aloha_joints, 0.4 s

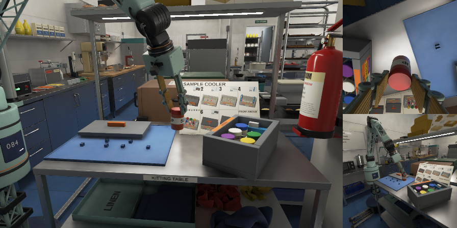R joints 8 41 94 33 43 -94, 901 -1 1079, 17 35 -92, -88 47 2, 53. Torso joints 200. Base. Camera 988 -861 1302, -12 95 -28, 99 12 -2
[0.147, 0.711, 1.645, 0.584, 0.749, -1.649, 0.30, 0.200, 0.000, 0.000, 0.000]

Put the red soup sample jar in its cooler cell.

[0.081, 0.767, 1.496, 0.516, 0.661, -1.230, 0.25, 0.200, 0.000, 0.000, 0.000]
